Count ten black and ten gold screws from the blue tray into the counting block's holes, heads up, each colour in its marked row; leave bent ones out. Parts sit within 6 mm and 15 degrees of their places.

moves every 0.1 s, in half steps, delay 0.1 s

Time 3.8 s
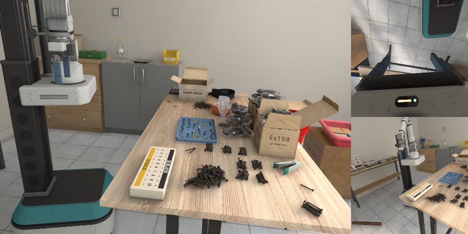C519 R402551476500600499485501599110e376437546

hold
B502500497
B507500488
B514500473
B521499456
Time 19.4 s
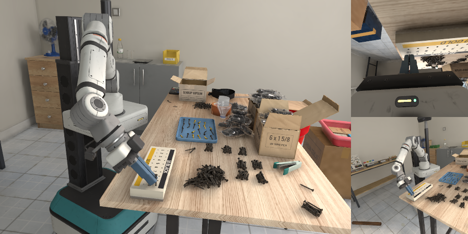C519 R490596390566574492513499599003e435506474

R500500500
hold
R500500500500500500510
hold
hold
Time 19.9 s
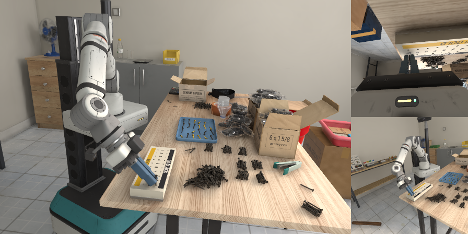C519 R490596390566574492513499599009e435507474

hold
R498496499
R493484501497496503500
R486470503493492510500
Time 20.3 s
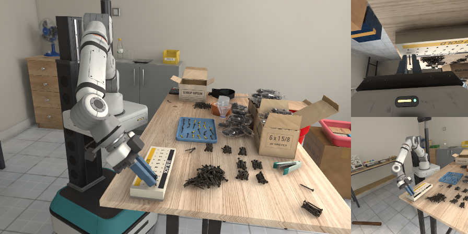C519 R490596390566574492513500599013e435506474

R479456508488486519500
R478452515483480523500
R487460534480476526500
R501474553482474527500
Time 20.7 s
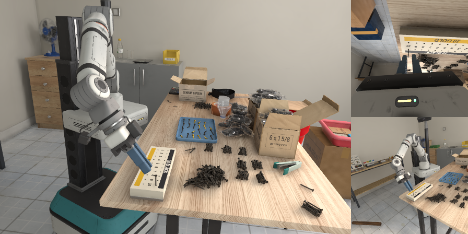C519 R486587392557582491501510599013e435501479

R516490573481476529500
R522502584481476529500
R528508595480476526500
R529508598482476527500
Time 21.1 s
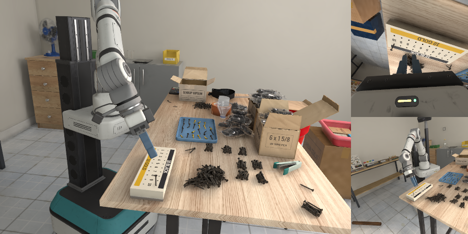C519 R489585408542590487480523595013e439490491

R530508601482476527500
R530508601481476529500
R528510600481476529500
R528508600482476527500
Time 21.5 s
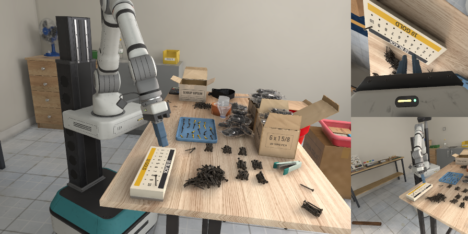C519 R495587428527594480459530586013e443480506

R530508601482476527500
R530508601482476527500
R531508599479476528500
R529508598479476528500
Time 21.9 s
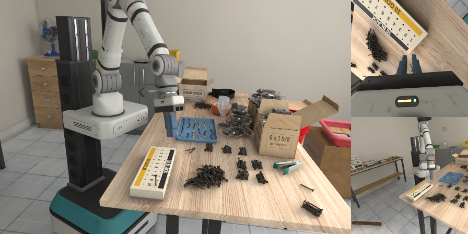C519 R501589449514595471440531573013e447475520

R531508599479476528500
R531508599482476527500
R534506598482476527500
R532506597482476527500
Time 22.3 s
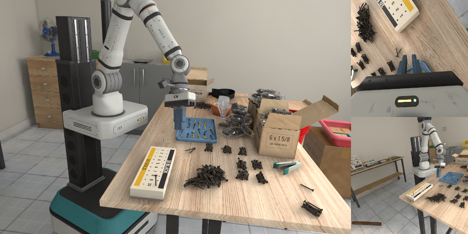C519 R508591470502591459422527557013e451473531

R531508594480476526500
R528508585480476526500
R523508571482476527500
R519508556482476527500
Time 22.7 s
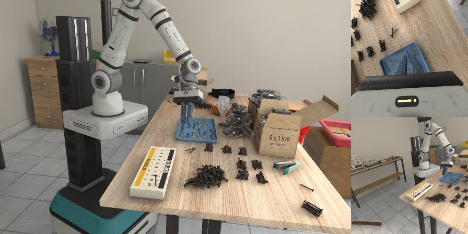C519 R513592489494583445410519539013e458474540

R514512539482476527500
R511516525482478527500
R507516510484482521500
R503512503488484517500
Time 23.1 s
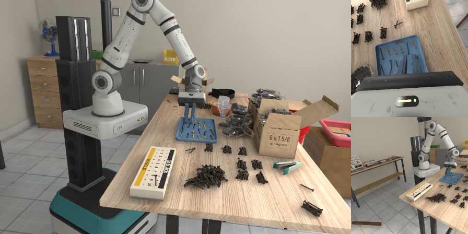C519 R516595496489574433402504521013e467477545

R500506500493490510500
hold
hold
hold
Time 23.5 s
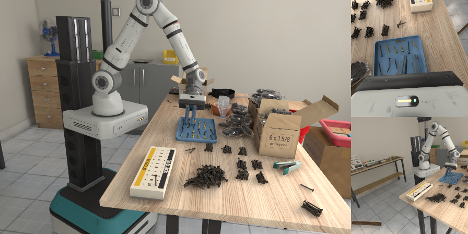C519 R516596496488570429401499516013e471479546

R498502490
R495506481501500498500
R493514466
R493518460502498496500
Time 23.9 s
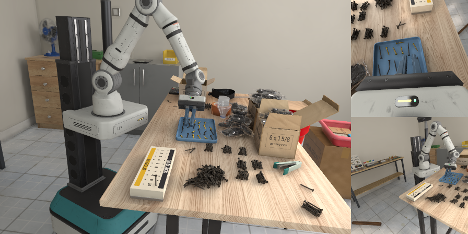C519 R516597494489570430401500516013e471479545

R493522460
R493522466
R496518479
R499512488
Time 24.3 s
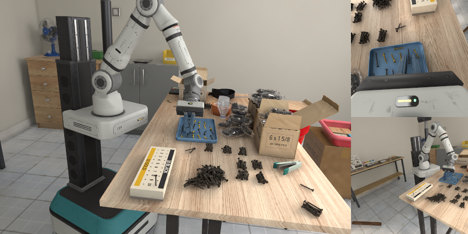C519 R515602486490571430401501515013e472481540

R500506496
R501504498
hold
hold
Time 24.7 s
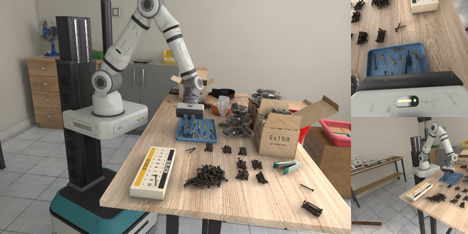C519 R515603485490571430401501515013e474482539

R500500500500500500488
hold
hold
hold
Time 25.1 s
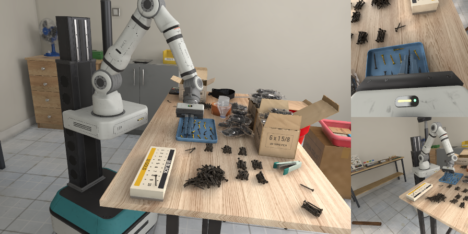C519 R515603485490571430401501515003e474482539

hold
hold
R498484499506502496500
R498466499512506492500
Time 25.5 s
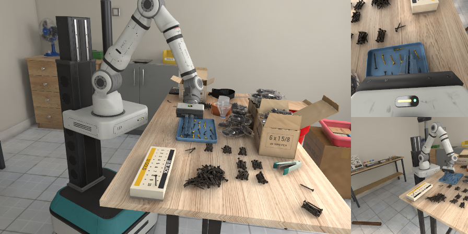C519 R515603485490571430401501515002e474482539

R495446496521510487500
R495438491527514483500
R491442481530516481500
R486454472530516481500
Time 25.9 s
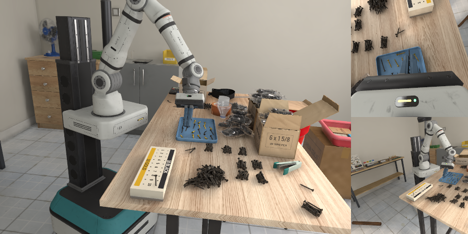C519 R514592484493582443403508523002e462476539

R483470460530516481500
R480480452530516481500
R478488447530516481500
R478490445530516481500
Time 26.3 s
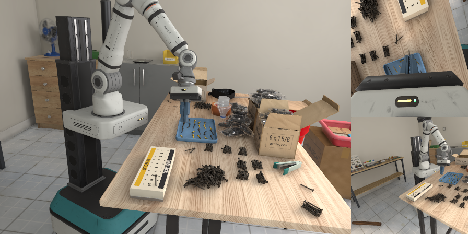C519 R510586475500593462408515537002e451472535

R478490445531516479500
R480490445531514479500
R480490445530514481500
R479490447530514481500
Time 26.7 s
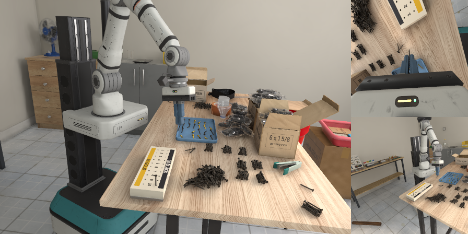C519 R506584463510598483415518550002e447472528

R479490447530516481500
R480488445531516479500
R480490445531516479500
R479490447530516481500
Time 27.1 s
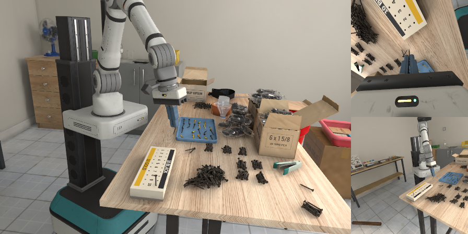C519 R502582452523597502424516563002e445475518

R482490451530516481500
R484492456530516481500
R486502463530516481500
R489512471530516481500
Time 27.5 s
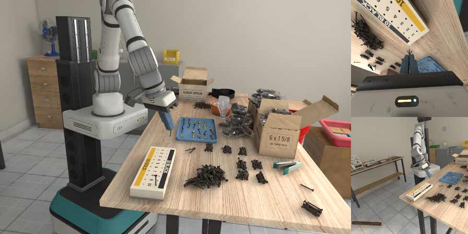C519 R499580442537591520434511575002e443481505

R493526482530516481500
R496536489529514480500
R497534497525512483500
R498524499519510486500
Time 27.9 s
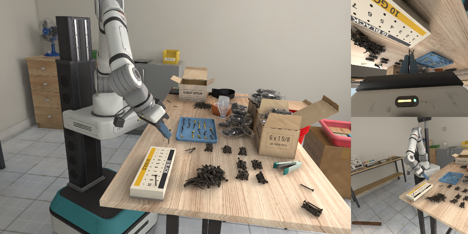C519 R497586438552579533444502583002e441488494

R500512500510506493500
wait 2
R499500502500500500500
hold
R497502501
